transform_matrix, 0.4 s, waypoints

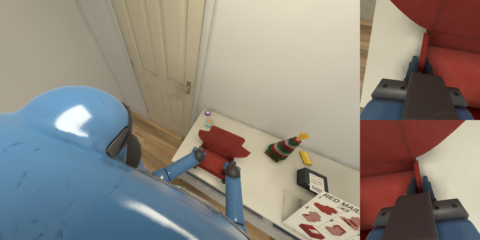R 504 -94 34, 55 -2 -83, 13 -99 11, 17. L 463 142 23, 48 15 -86, 13 -99 -10, 17. Base. Camera 82 44 913, 48 36 -80, 60 -80 0
right matrix: 0.823 0.132 0.553 0.504 0.170 -0.985 -0.018 -0.094 0.543 0.109 -0.833 0.034; gripper: 0.017
left matrix: 0.865 0.129 0.484 0.463 0.064 -0.987 0.150 0.142 0.497 -0.099 -0.862 0.023; gripper: 0.017
base: 0.000 0.000 0.000

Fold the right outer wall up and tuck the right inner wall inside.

right matrix: 0.833 0.130 0.538 0.504 0.182 -0.982 -0.044 -0.098 0.523 0.135 -0.842 0.014; gripper: 0.014
left matrix: 0.851 0.128 0.509 0.463 0.037 -0.982 0.185 0.145 0.524 -0.139 -0.841 0.015; gripper: 0.008
base: 0.000 0.000 0.001
